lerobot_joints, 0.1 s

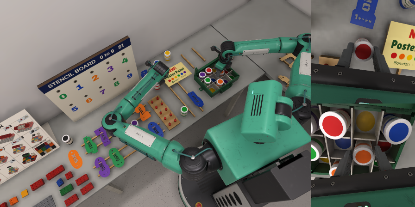R joints 87 50 -95 113 -94 85 -142, 527 -223 62, -1 -1 -100, 42 -91 0, 48. L joints 80 37 -85 102 67 -86 75, 634 162 66, 27 5 -96, 18 -98 0, 40. Torso joints 566. Base. Camera -45 404 1221, 43 -14 -89, -42 -90 -7
{"right_j1.pos": 87.0, "right_j2.pos": 49.8, "right_j3.pos": -94.6, "right_j4.pos": 113.0, "right_j5.pos": -94.1, "right_j6.pos": 85.0, "right_j7.pos": -141.6, "right_grip.pos": 43, "left_j1.pos": 80.1, "left_j2.pos": 37.3, "left_j3.pos": -85.4, "left_j4.pos": 101.8, "left_j5.pos": 66.6, "left_j6.pos": -86.0, "left_j7.pos": 74.8, "left_grip.pos": 37, "t1.pos": 566.5, "forward.pos": 0.0, "left.pos": 0.0, "turn_left.pos": 0.0}

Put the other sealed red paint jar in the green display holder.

{"right_j1.pos": 87.9, "right_j2.pos": 49.9, "right_j3.pos": -94.0, "right_j4.pos": 113.2, "right_j5.pos": -93.1, "right_j6.pos": 85.9, "right_j7.pos": -141.6, "right_grip.pos": 43, "left_j1.pos": 83.8, "left_j2.pos": 37.4, "left_j3.pos": -84.1, "left_j4.pos": 102.4, "left_j5.pos": 70.4, "left_j6.pos": -88.9, "left_j7.pos": 74.4, "left_grip.pos": 31, "t1.pos": 567.7, "forward.pos": 0.0, "left.pos": -0.1, "turn_left.pos": 0.0}
